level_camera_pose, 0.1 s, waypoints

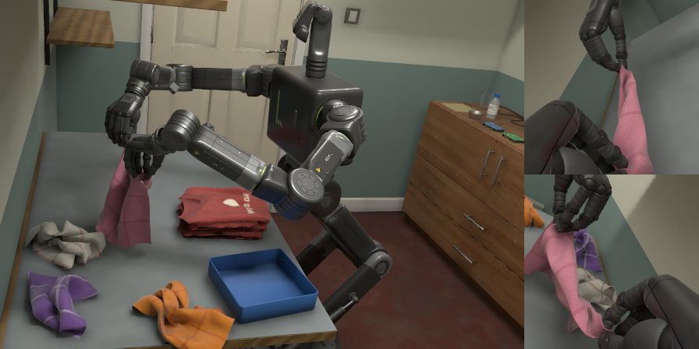R -308 581 1442, -6 97 -24, -23 -24 -94, 0, tips 17 47 123, 23 59 124, 4 48 126, -13 49 122, -27 50 110. L -217 583 1263, -17 97 17, 68 24 -69, 0, tips 16 -35 124, 22 -49 125, 5 -47 125, -13 -47 122, -28 -49 109. Base. Camera 784, 5 40 92, 99 -13 0
R423645611494597476477476406000t500500500i500500500m500500500r500500500l500500500 L446646566483597517568524431000t500500500i500500500m500500500r500500500l500500500 B500500500

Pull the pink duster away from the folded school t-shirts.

R417630615493595469478468408000t503535478i497484493m501487493 L439631570477595520571531437000t504464481i496523488m500511494
